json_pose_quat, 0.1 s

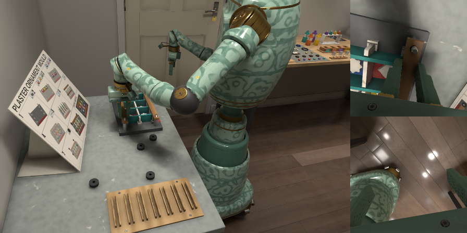R 355 -384 -9, 0 0 -100, 0 -100 0, 110. L 466 276 73, 0 3 -100, 91 42 2, 21. Base. Camera 201 1098 679, 6 -82 -58, -99 -13 8
{"right": {"position": [0.355, -0.384, -0.009], "rotation": [0.000, -1.000, 0.000, 0.000], "gripper": 0.110}, "left": {"position": [0.466, 0.276, 0.073], "rotation": [0.006, -0.537, -0.844, -0.013], "gripper": 0.021}, "base": [0.000, 0.000, 0.000]}

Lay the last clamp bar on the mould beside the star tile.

{"left": {"position": [0.464, 0.275, 0.069], "rotation": [0.009, -0.537, -0.843, -0.013], "gripper": 0.000}}
